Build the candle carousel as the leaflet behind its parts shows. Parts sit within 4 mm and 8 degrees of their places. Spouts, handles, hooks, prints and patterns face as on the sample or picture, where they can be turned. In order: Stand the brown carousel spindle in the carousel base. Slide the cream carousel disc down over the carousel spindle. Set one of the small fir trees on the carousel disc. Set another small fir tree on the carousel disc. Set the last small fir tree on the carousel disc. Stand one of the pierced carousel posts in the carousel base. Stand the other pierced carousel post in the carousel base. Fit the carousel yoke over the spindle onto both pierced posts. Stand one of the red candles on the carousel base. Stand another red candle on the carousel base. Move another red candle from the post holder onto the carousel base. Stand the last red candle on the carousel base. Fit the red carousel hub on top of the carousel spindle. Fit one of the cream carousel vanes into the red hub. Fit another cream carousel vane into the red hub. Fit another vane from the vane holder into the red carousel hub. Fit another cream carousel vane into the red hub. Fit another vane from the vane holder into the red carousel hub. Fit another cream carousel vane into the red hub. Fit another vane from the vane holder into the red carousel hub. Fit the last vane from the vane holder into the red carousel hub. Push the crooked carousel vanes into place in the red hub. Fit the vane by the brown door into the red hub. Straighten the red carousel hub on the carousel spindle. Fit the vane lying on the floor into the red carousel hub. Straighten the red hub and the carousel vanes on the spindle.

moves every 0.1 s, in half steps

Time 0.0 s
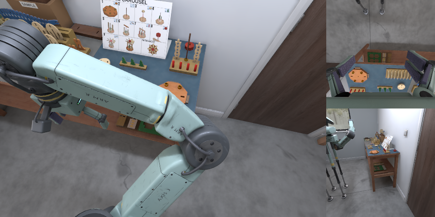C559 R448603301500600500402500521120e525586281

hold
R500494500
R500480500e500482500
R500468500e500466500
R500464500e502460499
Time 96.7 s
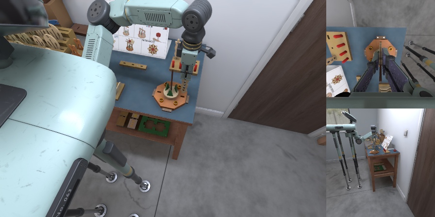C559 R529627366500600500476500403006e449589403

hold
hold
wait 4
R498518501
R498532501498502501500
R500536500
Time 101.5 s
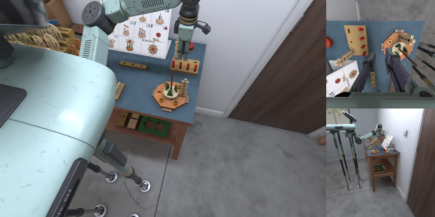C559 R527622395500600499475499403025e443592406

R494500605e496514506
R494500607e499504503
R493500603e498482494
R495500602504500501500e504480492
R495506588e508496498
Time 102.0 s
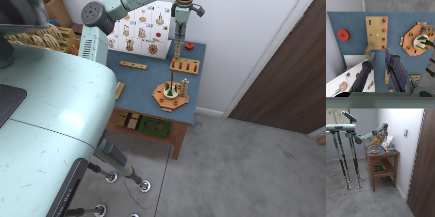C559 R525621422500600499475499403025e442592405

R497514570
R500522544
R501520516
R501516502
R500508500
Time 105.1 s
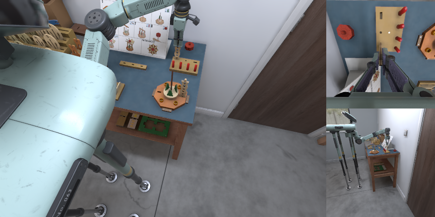C559 R525638432500600500476500403006e441600408

hold
R500488500
R499472498
R494452489
R490438474
R480434450
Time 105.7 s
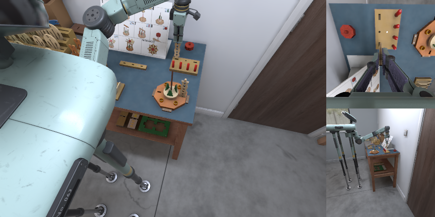C559 R524630430500600500476500403006e441596407

R468438426
R462450415
R460458410
R459474404
R457488400
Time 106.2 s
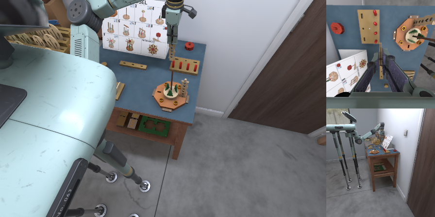C559 R514617408500600501476501403006e430588404

R457502398
R458510402
R457514398498502501500
R460514402
R465526417
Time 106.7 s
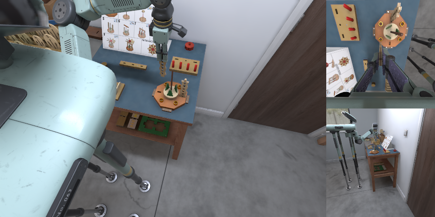C559 R503619382500600502475502403006e420586401

R473536437
R485536467
R496528487
R499518498
R500510500
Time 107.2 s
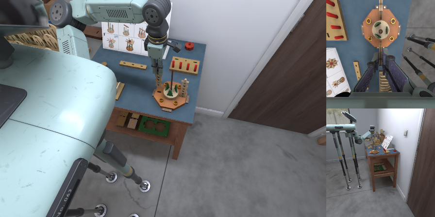C559 R500626373500600500475500403006e417588401

hold
hold
hold
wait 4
R500516500498500501500
R502532499
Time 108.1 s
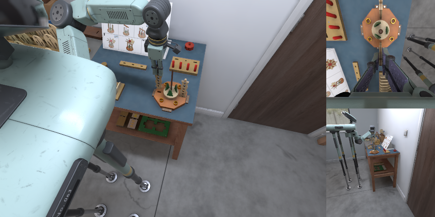C559 R500629373500600500475500403006e417588401

R502536499497500499500
R500528500
R498520501
R500516500
R500516500
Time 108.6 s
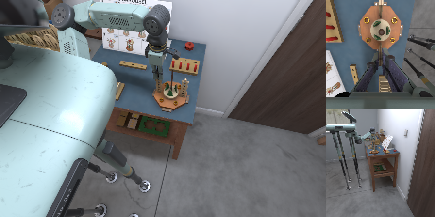C559 R500635373500600499475499403006e416592403

R499518498
R500524500
R502530499
R502522499
R500514500500500500500
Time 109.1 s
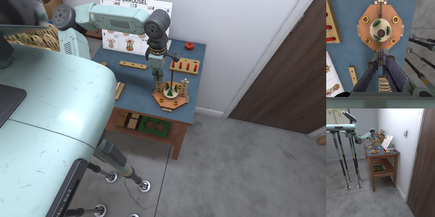C559 R500638373500600499475499403006e416593403

hold
hold
R500506500
R500502500
R500500500
R500500500500500500515
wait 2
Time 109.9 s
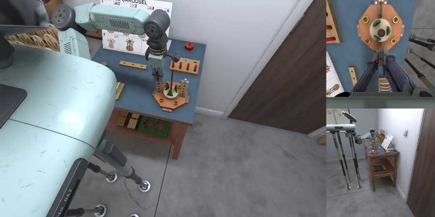C559 R500638373500600499475499403010e416593403

hold
hold
hold
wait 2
R500488500
R500474500
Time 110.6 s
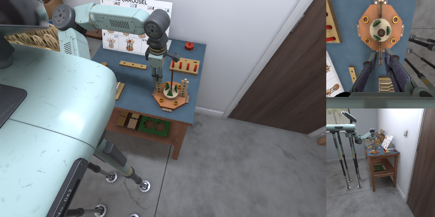C559 R500637373500600499475499403022e416592403

R500454500
R498442501500500500507
R481444506
R460454513
R431482522
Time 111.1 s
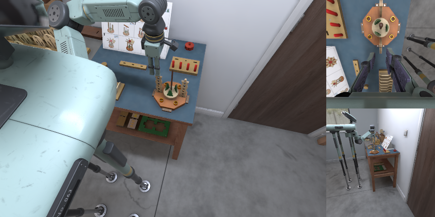C559 R496624375501600499475499403028e413589400

R408506528
R397518531500498500500e389534462
R395520532e379514436
R395520532499498503500e383508422
R395520532499498503500e390508412
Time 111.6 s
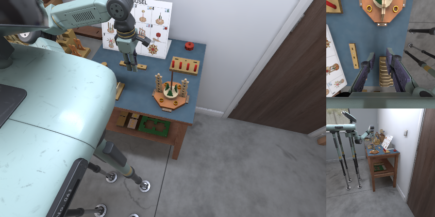C559 R470628383501600499477499403029e384595388

R398520531501498502500e402506405
R398520531e411496392
R395520532501498502500e420498387
R393520532e433502389
R397520531501498502500e447500393
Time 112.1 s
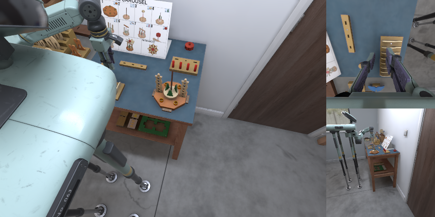C559 R442633391501600499478499402029e361597361

R398518531501498502500e459504406
R398518531501496502500e470504413
R397518533e477504421
R397518533e485498427
R395518534501498502500e487498435
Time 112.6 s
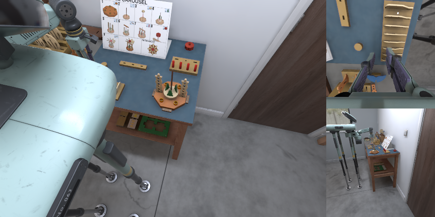C559 R415638399501600499480499402029e353598338

R397520531e488510451
R397520533501498502500e488520464
R399520532e497498465
R397518533501498502500e499494471
R397516533e497506484
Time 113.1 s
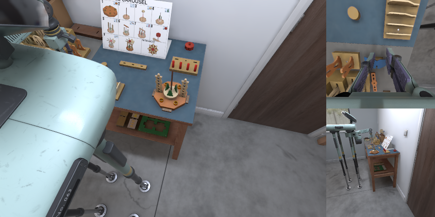C559 R388643407500600499482499402029e351599327

R398520535503498501500
R396520536
R399518532501498502500
R397520533501496502500
R398520535
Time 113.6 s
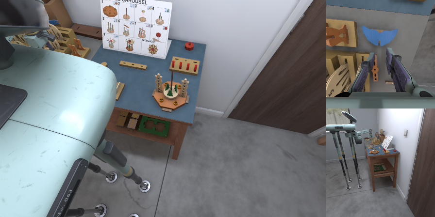C559 R361648415501600499483499401029e350605328

R396520536
R398520535501498502500
R398520535
R400520534501498502500
R414524532
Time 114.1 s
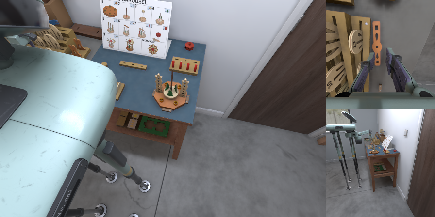C559 R333653423501600499485499401029e350609337

R429528527
R459528517
R485526511
R498518507
R501508504
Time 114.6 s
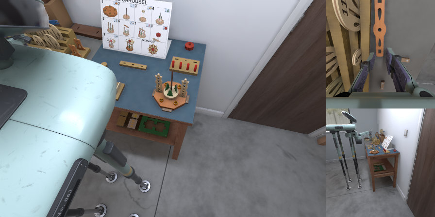C559 R323660427500600499485499401029e350612342

hold
hold
hold
R501506502
R501512502
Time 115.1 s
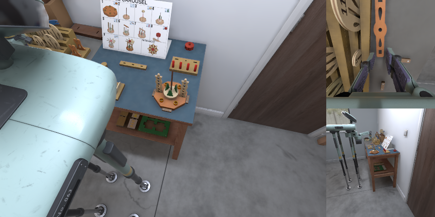C559 R323661427500600499485499401029e350612342

R501520502
R501524502
R500520500
R500514500
R500508500
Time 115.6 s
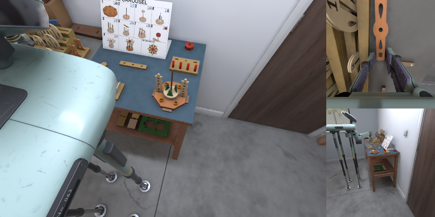C559 R323665427500600499485499401029e350615342

R500506500
hold
hold
R500500500502500499484
hold
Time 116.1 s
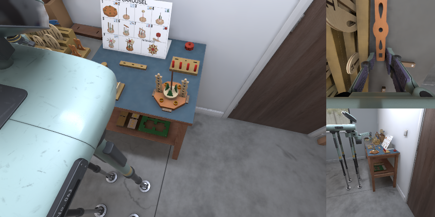C559 R323666427500600500485500401025e350615342

R500500500500500500500
hold
hold
hold
hold
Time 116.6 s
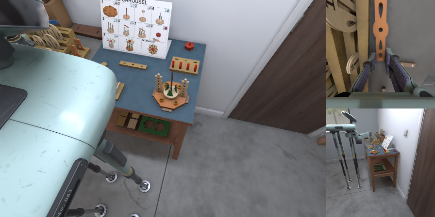C559 R323666427500600500485500401022e350615342

hold
hold
hold
R503500495500502500500
R506498487500506500500
